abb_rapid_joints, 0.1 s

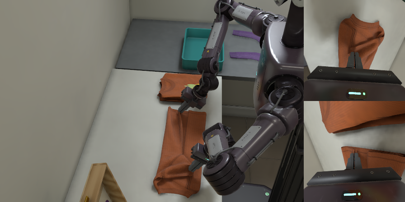R joints 81 53 -126 122 -29 -54 45, 422 -185 32, 55 -1 -84, -84 -1 -55, 2. L joints 73 55 -119 133 -42 -63 57, 341 164 44, 49 0 -87, 87 2 49, 2. Torso joints 768. Base. Camera 328 1131 1245, 13 -74 -66, -99 -17 -1
T_ROB_R: MoveAbsJ [81.3,53.4,-126.0,122.4,-28.9,-53.8,44.6], vmax, fine, tool0;
T_ROB_R: g_MoveTo 1.7;
T_ROB_L: MoveAbsJ [72.6,54.7,-119.1,132.9,-42.3,-63.2,57.4], vmax, fine, tool0;
T_ROB_L: g_MoveTo 1.9;
Set_torso [767.7];
Set_base [0.0,0.0,0.0];

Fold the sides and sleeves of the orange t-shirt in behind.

T_ROB_R: MoveAbsJ [79.2,54.3,-129.2,122.9,-16.2,-58.7,35.8], vmax, fine, tool0;
T_ROB_R: g_MoveTo 0.0;
T_ROB_L: MoveAbsJ [74.9,54.2,-125.4,132.8,-32.5,-65.4,51.6], vmax, fine, tool0;
T_ROB_L: g_MoveTo 0.0;
Set_base [0.0,0.1,0.0];
